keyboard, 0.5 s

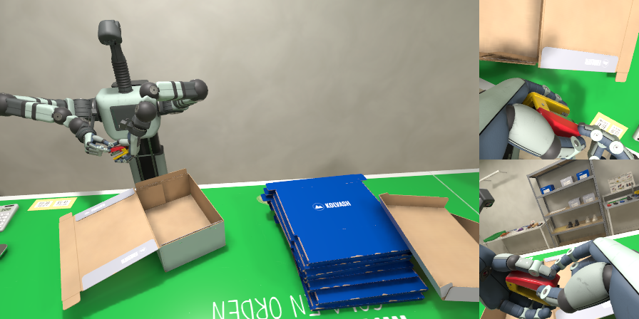R -474 493 877, 94 32 -14, -12 -8 -99, 10, tips 15 24 105, 17 55 105, 5 38 53, -8 36 47. L -459 509 871, -94 34 -4, -34 -93 13, 38, tips 13 -13 105, 18 -63 105, 4 -64 105, -10 -59 103. Base. Camera 766, -1 53 85, 100 1 0

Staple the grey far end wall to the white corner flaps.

R> z2 thumb -4 -24 9 index 0 25 10 L> x23 thumb 0 -7 -2 index 0 5 -1 middle 0 3 -1 ring 0 3 0
